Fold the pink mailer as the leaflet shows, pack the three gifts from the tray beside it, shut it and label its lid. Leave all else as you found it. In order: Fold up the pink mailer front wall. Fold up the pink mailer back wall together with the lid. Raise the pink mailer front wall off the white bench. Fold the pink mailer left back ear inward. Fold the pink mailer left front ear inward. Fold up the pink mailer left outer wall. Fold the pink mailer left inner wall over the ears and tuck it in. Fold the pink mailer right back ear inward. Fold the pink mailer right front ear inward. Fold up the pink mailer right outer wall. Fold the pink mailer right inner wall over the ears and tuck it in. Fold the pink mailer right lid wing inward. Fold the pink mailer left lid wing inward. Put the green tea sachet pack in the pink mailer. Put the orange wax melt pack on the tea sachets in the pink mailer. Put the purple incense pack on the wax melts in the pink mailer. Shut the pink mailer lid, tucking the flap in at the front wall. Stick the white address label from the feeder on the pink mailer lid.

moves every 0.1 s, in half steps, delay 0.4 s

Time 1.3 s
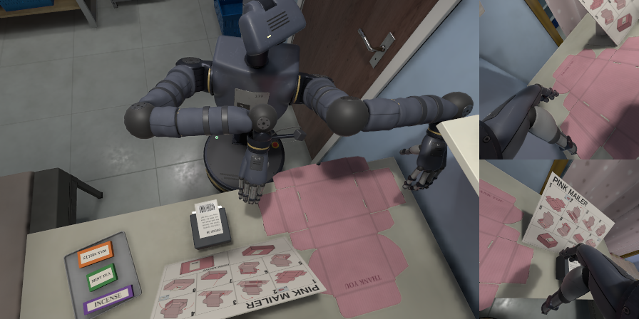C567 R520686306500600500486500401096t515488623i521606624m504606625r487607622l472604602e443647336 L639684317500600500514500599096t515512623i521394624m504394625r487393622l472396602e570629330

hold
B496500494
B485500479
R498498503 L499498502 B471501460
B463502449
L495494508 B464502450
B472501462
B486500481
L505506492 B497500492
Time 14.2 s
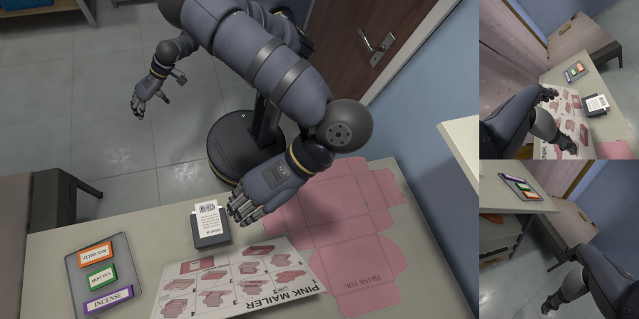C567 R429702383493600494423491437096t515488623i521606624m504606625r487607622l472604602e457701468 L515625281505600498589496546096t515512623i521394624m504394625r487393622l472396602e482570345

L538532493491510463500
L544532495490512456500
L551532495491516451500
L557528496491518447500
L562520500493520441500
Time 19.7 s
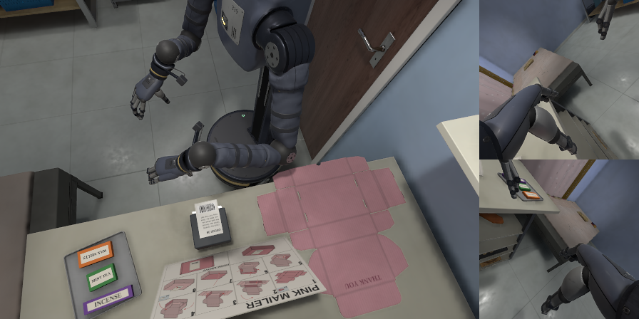C567 R429702382493600494423491437096t515488623i521606624m504606625r487607622l472604602e457701468 L451702319492600500600508499096t515512623i521394624m504394625r487393622l472396602e544696337

B500500502
B501500510
B502500522
L501500498 B504500534
L502500497 B505500544
R502500497 B506500553
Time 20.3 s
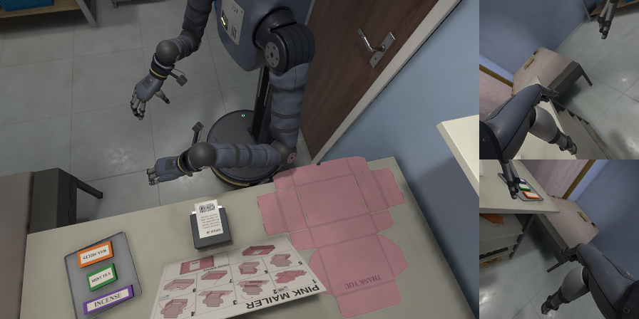C567 R429702381493600494424491435096t515488623i521606624m504606625r487607622l472604602e456701467 L453702317492600499600508501096t515512623i521394624m504394625r487393622l472396602e545696337

L503500499 B506500561
B507500568
B507501574
B508501578
B508501579
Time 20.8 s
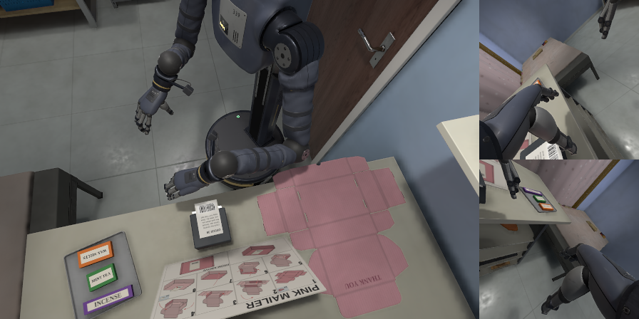C567 R439702362494600493438491422096t515488623i521606624m504606625r487607622l472604602e449701453 L475702304492600498598508520096t515512623i521394624m504394625r487393622l472396602e560696340

B508501579
R500500500 B508501578
B508501575
B508501569
L500500500 B507500563
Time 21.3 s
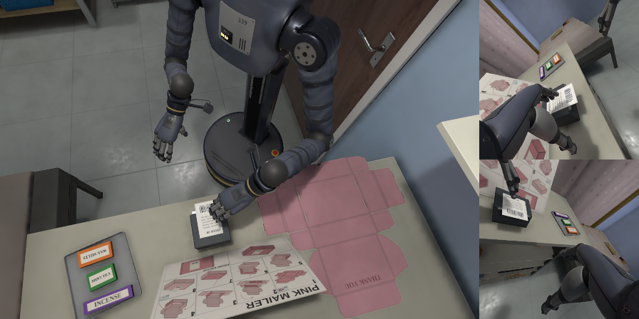C567 R458702339496600492461491409096t515488623i521606624m504606625r487607622l472604602e444701428 L507702292493600496589508545096t515512623i521394624m504394625r487393622l472396602e582696351

B506500556
B504500548
B504500538
R499498502 L497500501 B503500526
R497500501 B502500515
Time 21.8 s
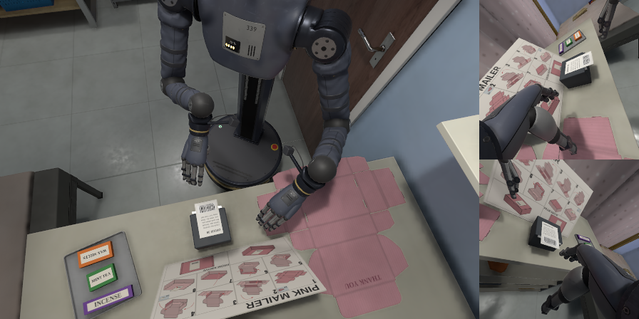C567 R481703322499600491485491402096t515488623i521606624m504606625r487607622l472604602e445701405 L540702290494600494575509566096t515512623i521394624m504394625r487393622l472396602e598696365

R496500500 L496500500 B500500507
L497498501 B500500510
B500500521
R502500501 B500500536
L504500500 B500500548
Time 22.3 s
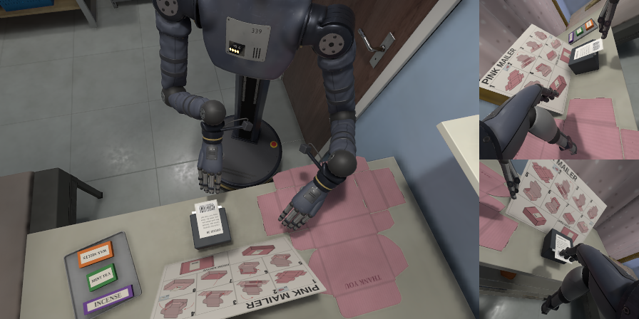C567 R489702318499600491494491401096t515488623i521606624m504606625r487607622l472604602e446701397 L552703291494600494569508572096t515512623i521394624m504394625r487393622l472396602e602696371

R504500500 B500500558
L503500502 B500500566
B500500572
B500500575
B500500576
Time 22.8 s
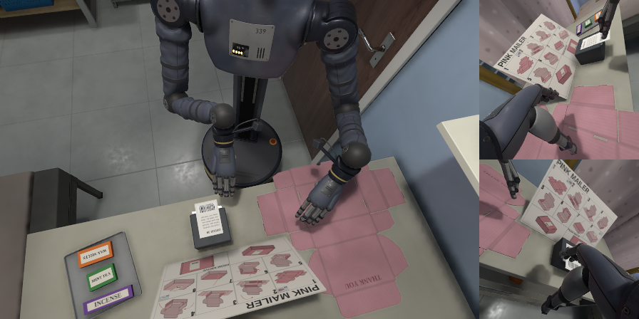C567 R508702315501600491510491401096t515488623i521606624m504606625r487607622l472604602e451701387 L573702298496600493556508583096t515512623i521394624m504394625r487393622l472396602e609696384

B500500574
B500500570
B500500564
B500500556
B500500545
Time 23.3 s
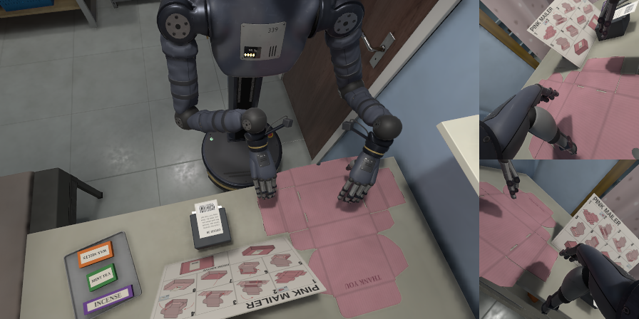C567 R539702316503600492537491408096t515488623i521606624m504606625r487607622l472604602e464701370 L606702318498600492531509595096t515512623i521394624m504394625r487393622l472396602e617696410

R498500499 L498500499 B500500533
L497500498 B500500521
hold
R497500498 L497498498
hold
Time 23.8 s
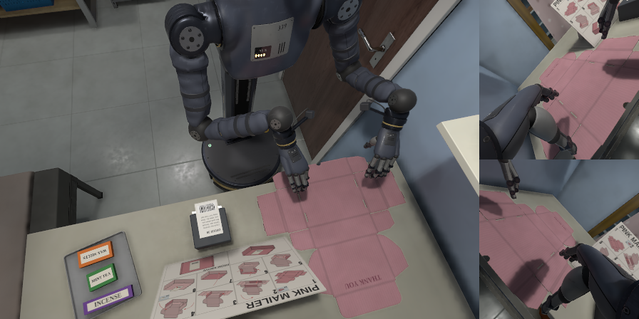C567 R556702321505600492552491415096t515488623i521606624m504606625r487607622l472604602e476701360 L623702334499600491515509599096t515512623i521394624m504394625r487393622l472396602e618696429

hold
hold
hold
Rt507504501i500503499m500501500
Rt537527501i501509496m500509499r500504499
